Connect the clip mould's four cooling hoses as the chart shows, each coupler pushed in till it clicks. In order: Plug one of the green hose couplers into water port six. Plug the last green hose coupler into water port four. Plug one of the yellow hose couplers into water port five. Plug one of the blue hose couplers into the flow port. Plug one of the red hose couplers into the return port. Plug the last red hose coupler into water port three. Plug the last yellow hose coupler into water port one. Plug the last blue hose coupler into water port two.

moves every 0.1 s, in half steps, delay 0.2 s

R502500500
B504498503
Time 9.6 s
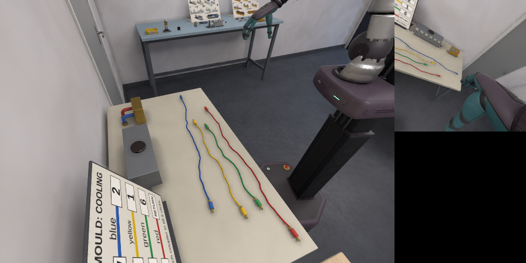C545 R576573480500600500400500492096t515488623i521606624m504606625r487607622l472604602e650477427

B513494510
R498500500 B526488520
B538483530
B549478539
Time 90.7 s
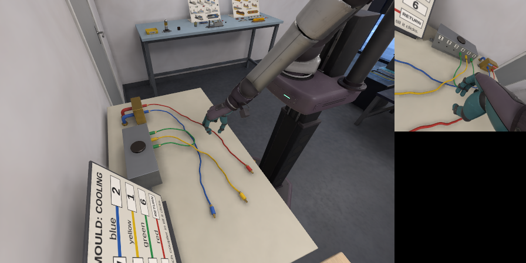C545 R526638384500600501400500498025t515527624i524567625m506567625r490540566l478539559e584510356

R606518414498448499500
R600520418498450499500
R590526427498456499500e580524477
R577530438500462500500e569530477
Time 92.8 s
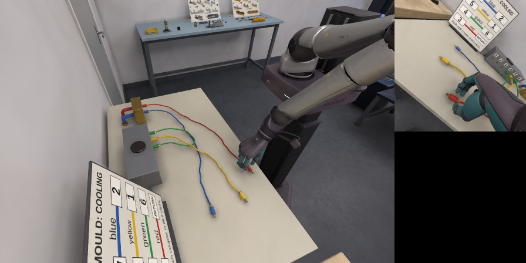C545 R557659357501600500412501453025t515527624i524567625m506567625r490540566l478539559e610533341

hold
hold
Rt500504500i500496500m500496500
hold
Ri500495500m500495500
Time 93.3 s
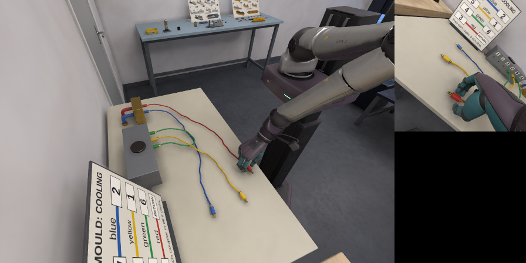C545 R556660357501600500412500453025t515527624i524567625m506567625r490540566l478539559e610534341

Rt500503500i500495500m500495500
Rt500503500i500495500m500495500
Rt500503500i500495500m500495500
Rt500504500i499495500m500495500
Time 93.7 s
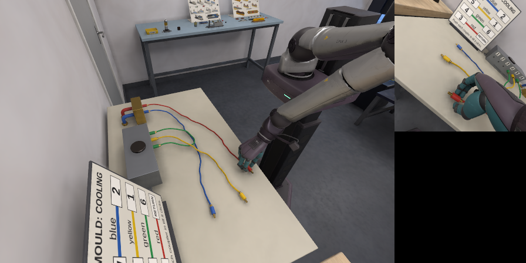C545 R556660357501600500412500453015t515531624i524562625m506561625r490540566l478539559e610534341

Rt500499500i499498500m500498500
Rt501507498i499496498m500497498r500500499
Rt501516495i499493497m499494497r500500497l501500497
R501500503t502522492i498490496m499492495
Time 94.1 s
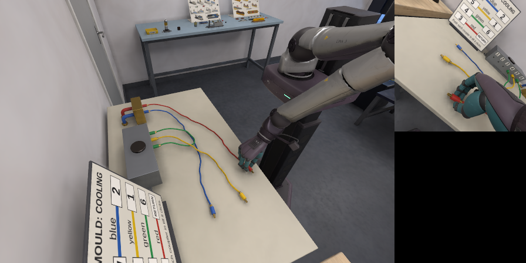C545 R556660357500600500412500453011t515531625i524559626m506557626r490540566l478539559e610534341

R497486503i498491497r500500497
R492470503i498490497m500491496r500500497l501500498
R478450507499502502500i498489496l501500498
R464438510499508502500r500500497l500500498
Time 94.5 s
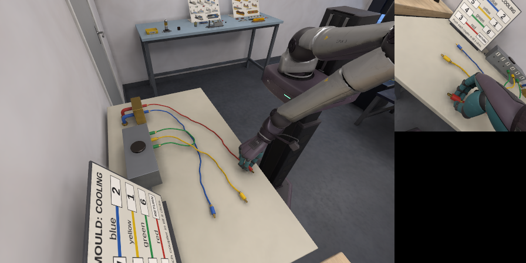C545 R556660357501600500412501453008t515535624i523558625m506557624r490540562l479539556e609532341

R446438513500518500500t502520493m499490496l500500498
R434444515500530500500t502517494i498490496m499491496r500501497l500500498
R426454519500540500500t502514496i499492498m499493497l500501498
R424464520500548500500r500501498
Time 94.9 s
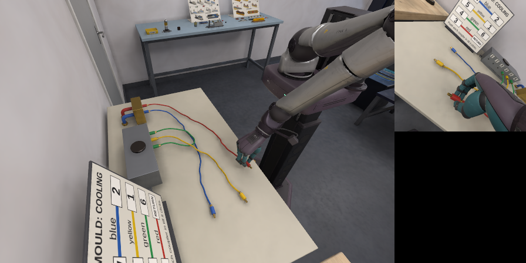C545 R551651358500600500410500457008t515534624i523558625m506557625r490540559l479539554e604522346

R428472522500552500500l500501499
R430478520500552500500t501515495i498491497m500492497r500501499l500501499
R434482522500552500500
R436484521500552500500
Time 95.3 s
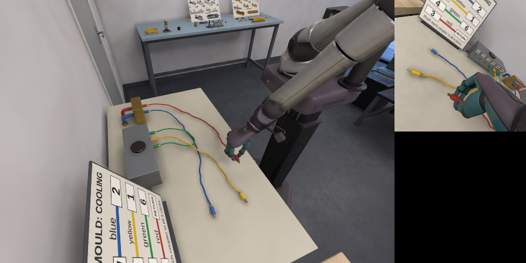C545 R539646361500600500402500481008t515534624i524558626m506557625r490541557l478541552e600516349

R438488521502552501500t502516495r499501499l500501499
R440490522502552501500
R442492523502552501500
R445492522500552500500
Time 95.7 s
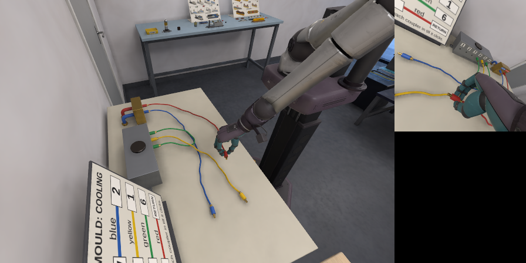C545 R529644364501600500400501509008t515534624i524558626m506556626r490542556l478542551e600517349

R446494522500552500500
R448494523500552500500
R448496523500552500500
R448496523499552502500
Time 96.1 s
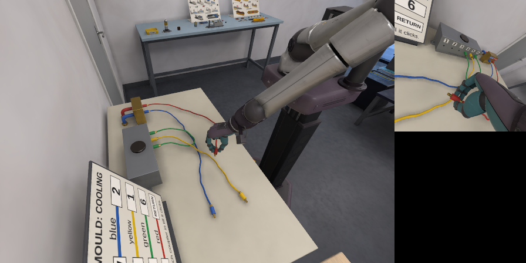C545 R520643367501600500407501536008t515534624i524558626m506556626r490542556l478542551e600523345

R450498524499552502500
R450498524502552501500
R452498524502552501500
R451500526502552501500
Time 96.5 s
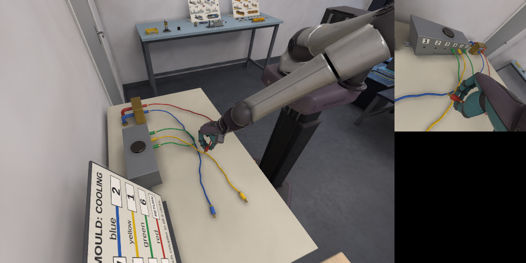C545 R512642370500600499420501560008t515534624i524558626m506556626r490542556l478542551e598531342

R453500527500552500500t502517495i499490497m499491496r500501500
R453502527500550500500
R455502528500550500500t501516495m500492496
R457504524500546500500t502518494m500491496
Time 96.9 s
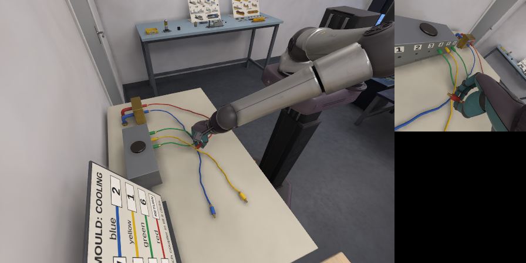C545 R505643374500600500440500580008t515534624i524558626m506556626r490543556l478542551e593540339

R461504524500542500500t502520493i497489496m500490495
R464506521500536500500
R466506517500528500500
R468508511500518500500
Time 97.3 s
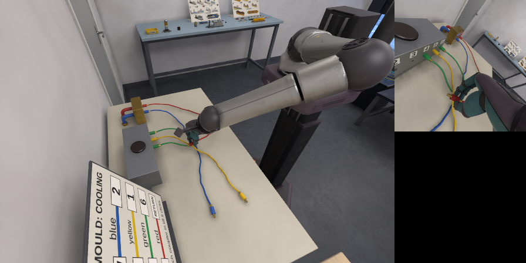C545 R498643377500600500461500592008t515534625i524557626m507556626r490543556l478542550e585546339

R476506508t502517494i498490496m499491496
hold
R496502505498502499500
R499500502
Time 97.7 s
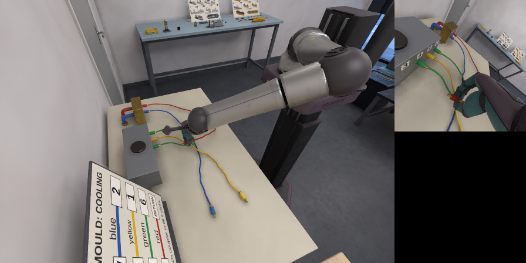C545 R493645379500600500471500596008t515534625i524557626m507556626r490543556l478542550e579549340

hold
hold
R488500498
R473502492500502500500
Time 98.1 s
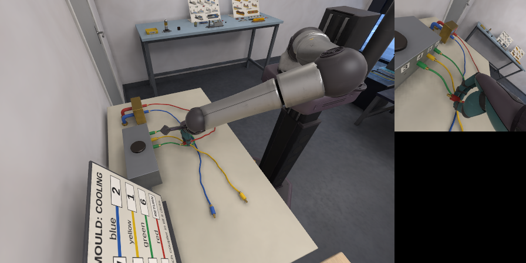C545 R493645379501600500471500596008t515533625i524557626m507556626r490543556l478542550e579548341

R454508485502504501500
R443514480503506499500
R434518477501506498500
R428518477501506498500
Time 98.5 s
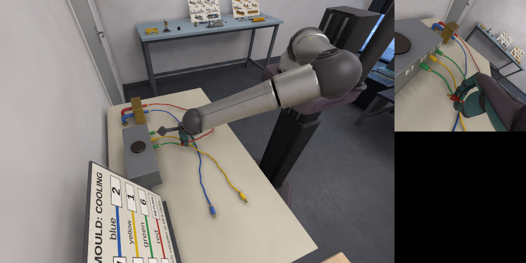C545 R488646377501600500472500596008t515533625i524557626m507556626r490543556l478542550e574552341

R428516477
R431512478t502519494
R443508480t502521493i498489496m498490495
R453504484t502519494i498490497m498491496
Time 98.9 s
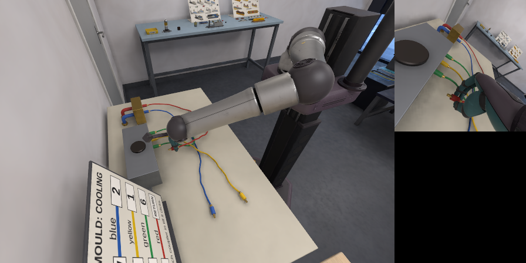C545 R477649373502600501475499597008t515533625i524557626m507556626r490543556l478542550e565558345

R462500488t502517495i498491497
R469500490
R475498493t502518494i497490496
R481498495
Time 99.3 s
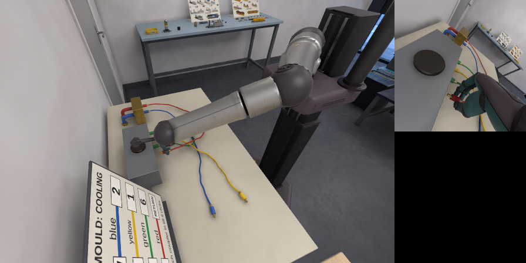C545 R470650370502600501475499597008t515534625i525557626m506556626r490543556l478542550e559561348

R484498496499500502500
R487498495t502520493m500490495
hold
hold
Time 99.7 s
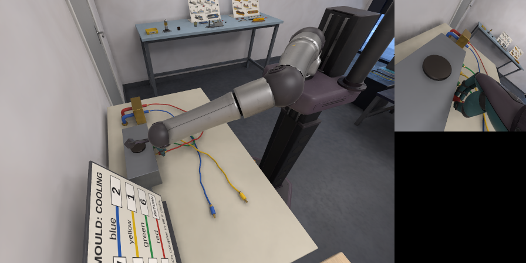C545 R466649369501600501475499597008t514533625i524557626m506556626r490543556l478542550e556562350

Rt503522492i498488496m499489495
Rt503524491i498487495m499488494
hold
hold
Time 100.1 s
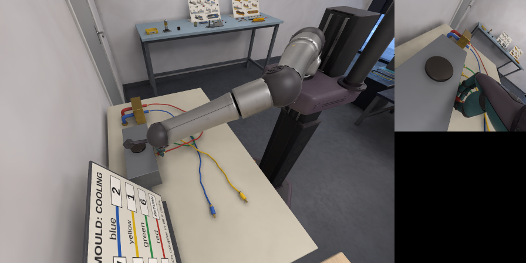C545 R466650369501600501475499597007t514534625i524557626m505556626r490543556l478542550e556562350

R491496496499498502500
R484496492
R479496488499498504500
R478496485498498506500
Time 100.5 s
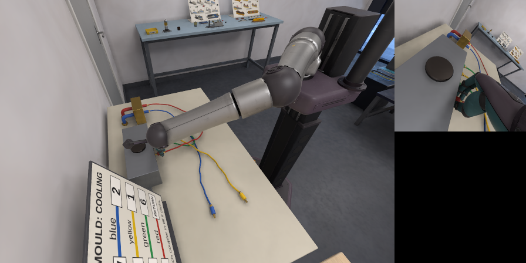C545 R465650369501600501475499597007t513534625i524557626m505556626r490543556l478542550e555563350

R478496485
R476496484
R478496485
R485496488
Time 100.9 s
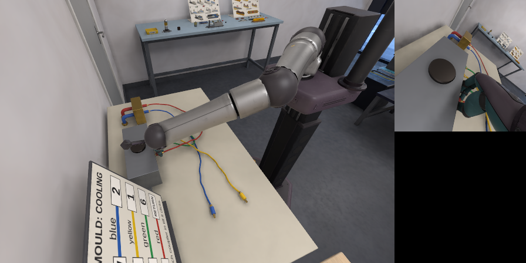C545 R463649368500600501475499597007t512535624i524557626m505557626r490543556l478542550e554564351

R495498496497498501500
R504500501498498499500
R510500506497498497500
R514500509
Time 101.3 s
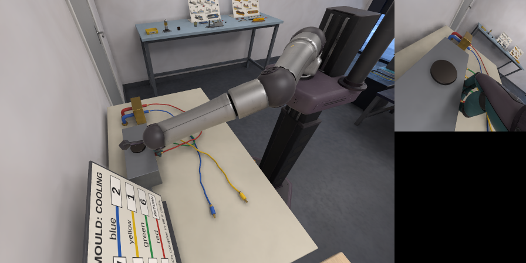C545 R463649368500600501476499597007t512535624i524557626m505557626r490543556l478542550e554564352

R514500509499500497500
hold
hold
hold
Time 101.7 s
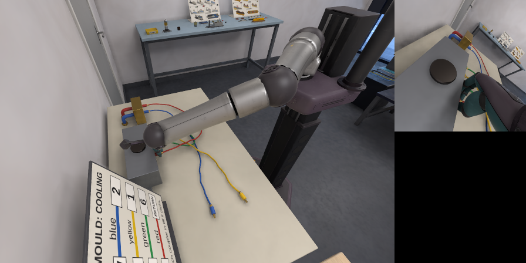C545 R464649368501600500475500597007t514534625i525557626m506556626r490543556l478542550e554562351

hold
R503500503
R500498500500500500500t502516494i497493497m500494496r500499502l500499501
R498498499t501503498i499502499m500503498r500499504l501498505
R500496500t500494499i500509499m500510499r500497507l501498508
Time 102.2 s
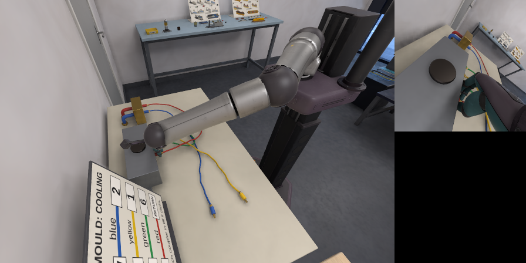C545 R464649368501600501475500597007t515534625i524557626m506556626r490543556l478542551e554563351

R511486504t500492500i500509499m500510500r500498507l501498506
R526476506t500492501i500508500m500508501r500499505l500499504
R546464503500496500500t500496501i500503501
R566458495500488500500t500499500m500501500r500500502e573458460
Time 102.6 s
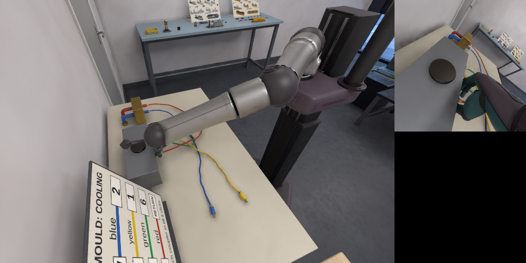C545 R465648368501600501475500597024t515527624i524567625m506566625r490540564l479539558e555561350

R582458486500476500500t500501500i500499500e594446455
R591462479500466500500m500499500e609440456
R592468471500456500500e610438463
R591474469500450500500
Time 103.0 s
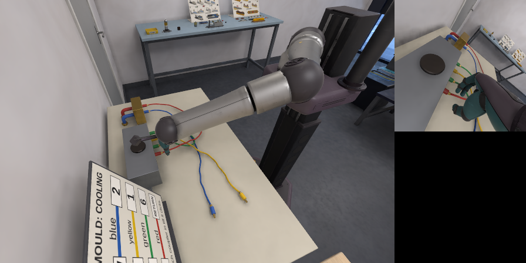C545 R476642366501600500466500594025t515527625i524567625m506567625r490540566l478539559e568553344

R588480467500448500500
R584484466500446500500
R580488464500446500500
R578490464500446500500
